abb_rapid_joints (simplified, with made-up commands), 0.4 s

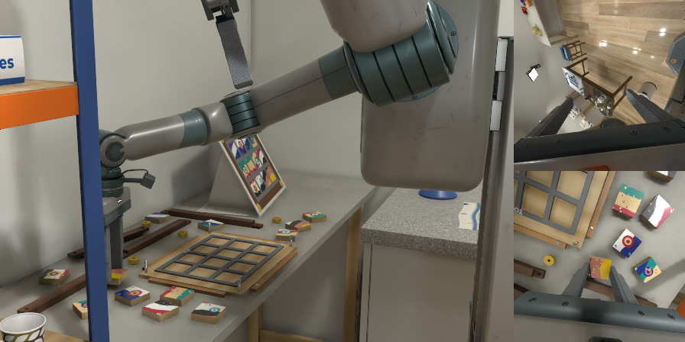R joints 65 22 -81 80 66 -85 53, 653 -101 35, 0 0 -100, -8 100 0, 49. L joints 157 16 -134 132 150 -99 75, 274 262 518, -42 65 -64, -1 -70 -71, 128. Torso joints 874. Base. Camera 35 999 539, 26 -94 -23, -96 -27 1
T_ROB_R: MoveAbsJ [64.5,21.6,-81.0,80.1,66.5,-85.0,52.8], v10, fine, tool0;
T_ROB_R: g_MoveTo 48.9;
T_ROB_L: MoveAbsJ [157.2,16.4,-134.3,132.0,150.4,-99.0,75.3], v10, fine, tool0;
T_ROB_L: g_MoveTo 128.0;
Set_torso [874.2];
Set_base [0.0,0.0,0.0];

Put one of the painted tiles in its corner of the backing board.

T_ROB_R: MoveAbsJ [65.9,34.5,-81.9,99.5,69.3,-87.3,40.9], v200, fine, tool0;
T_ROB_R: g_MoveTo 39.1;
T_ROB_L: MoveAbsJ [157.2,16.4,-134.3,132.1,150.4,-98.9,75.4], v10, fine, tool0;
Set_base [0.0,-0.1,0.0];
